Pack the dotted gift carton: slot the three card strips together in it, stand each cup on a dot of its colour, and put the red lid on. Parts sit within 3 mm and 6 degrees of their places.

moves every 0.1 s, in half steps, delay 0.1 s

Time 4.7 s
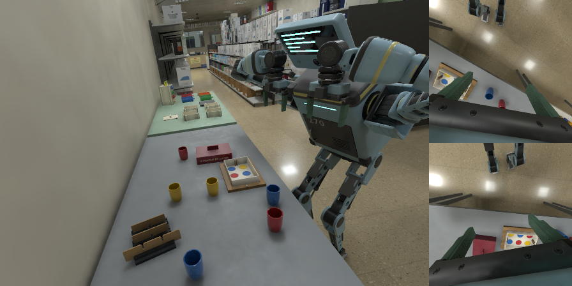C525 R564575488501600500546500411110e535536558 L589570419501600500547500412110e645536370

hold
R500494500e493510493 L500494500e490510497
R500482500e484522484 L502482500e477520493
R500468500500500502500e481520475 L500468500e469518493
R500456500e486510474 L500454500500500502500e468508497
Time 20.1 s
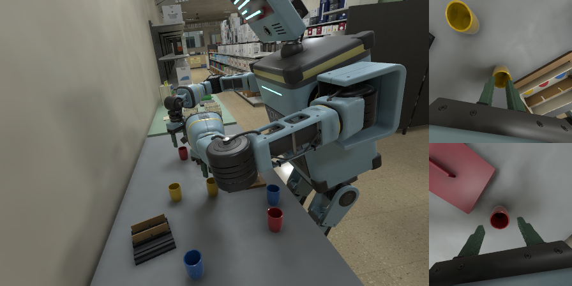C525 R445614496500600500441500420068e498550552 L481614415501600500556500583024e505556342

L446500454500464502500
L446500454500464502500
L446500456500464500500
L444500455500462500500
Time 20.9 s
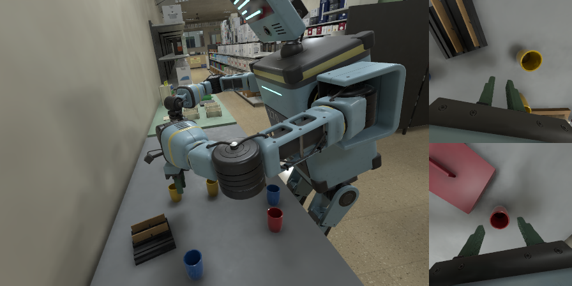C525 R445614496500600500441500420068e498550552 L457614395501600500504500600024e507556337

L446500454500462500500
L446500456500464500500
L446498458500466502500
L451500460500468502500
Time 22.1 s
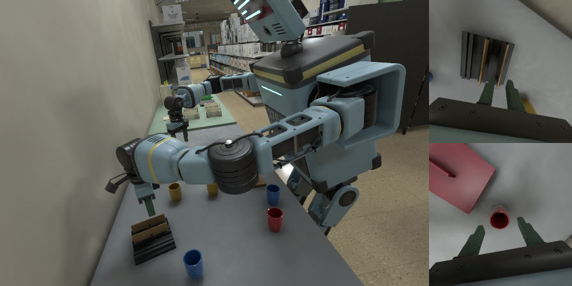C525 R445614496500600500441500420068e498550552 L437618378500600500459500591024e505557342

L500512500
L500526498
L500536498
L500540500
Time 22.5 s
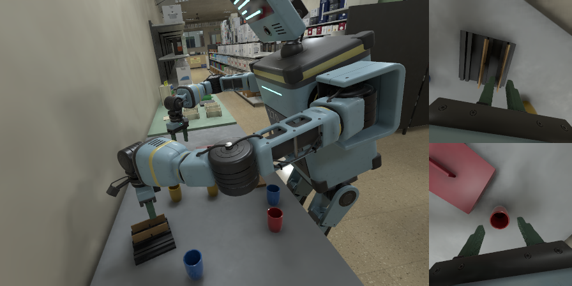C525 R445614496500600500441500420068e498550552 L437623378500600500459500591024e505559343

L500536502
L500526500500500500476
L500514500
L500508500
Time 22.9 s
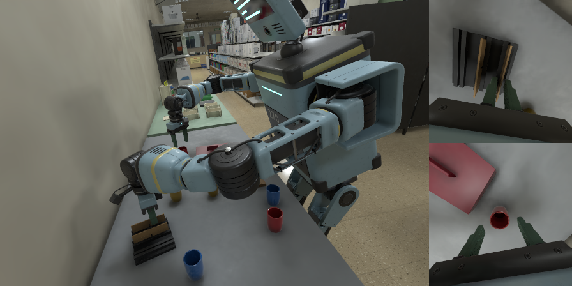C525 R445614496500600500441500420068e498550552 L437629378500600500459500591002e505562344

hold
hold
hold
L500500500
L500484500
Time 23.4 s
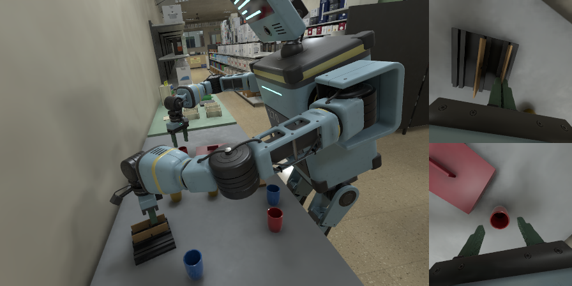C525 R445614496500600500441500420068e498550552 L437629378500600500459500591002e505562344

L500462500
L502434500
L509422507
L528436526500502500500
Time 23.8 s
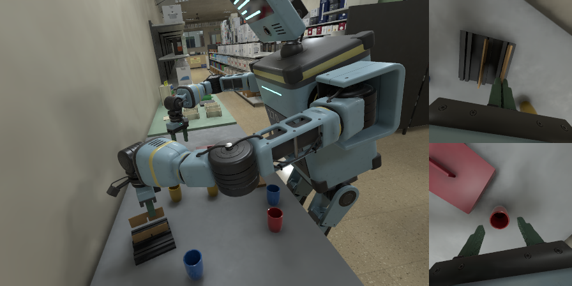C525 R445614496500600500441500420068e498550552 L438617379500600500459500591002e505556341

L548458544500504500500e507478477
L566482558500506500500
L577494570500508498500
L582502575500508498500
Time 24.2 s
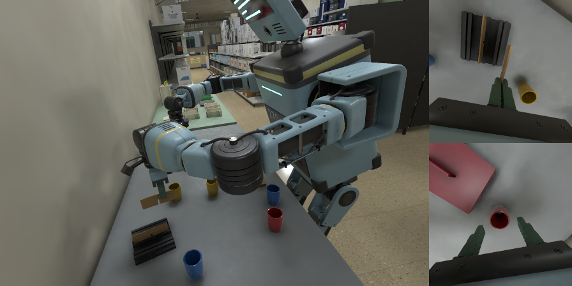C525 R445614496500600500441500420068e498550552 L449611389499600500462500593002e506554338

L582500575500508498500
L582500573500508498500
L582502575500508500500
L580502575502508500500
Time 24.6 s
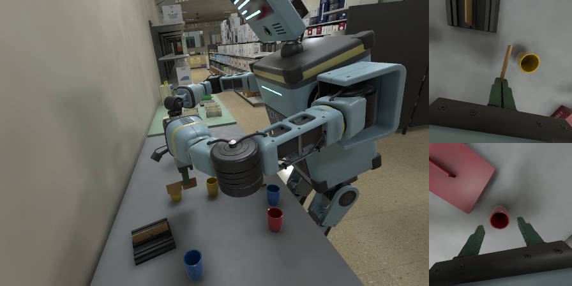C525 R445614496500600500441500420068e498550552 L469611407500600499469500595002e506556339

L580500573502508498500
L582500573500508498500
L582502575500508500500
L582502575500508500500
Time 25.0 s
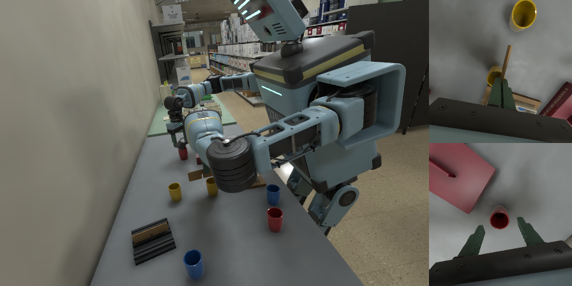C525 R445614496500600500441500420068e498550552 L486611423500600500474500597002e503558347

L582500575500508498500e483502560
L580500573500508498500
L582500575500508500500
L582500573500508500500
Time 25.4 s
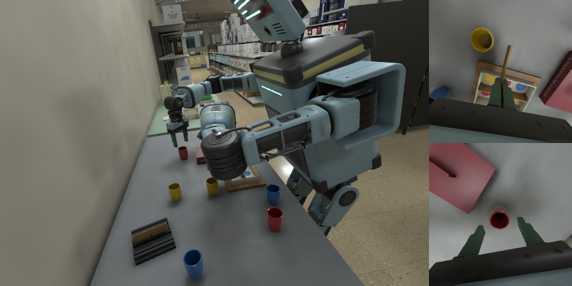C525 R445614496500600500441500420068e498550552 L504611439500600500480500598002e500559362

L579502570500508500500
L566512560500506498500
L553522548500504498500
L530530529
